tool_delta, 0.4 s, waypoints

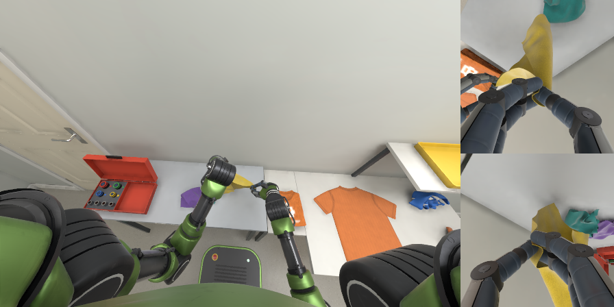R 129 766 336, -44 75 50, -64 13 -76, 0, tips 0 -7 145, 12 1 147, -12 2 147. L -18 642 355, 24 94 25, -60 -6 80, 0, tips 0 5 145, 12 -3 147, -12 -3 147. Base. Camera 951, 0 81 59, 100 0 0

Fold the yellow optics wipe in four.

R498501474492517486501t500521488i500483491m500482491 L518495505504506518500t500478487i500516492m500519490 B500500500
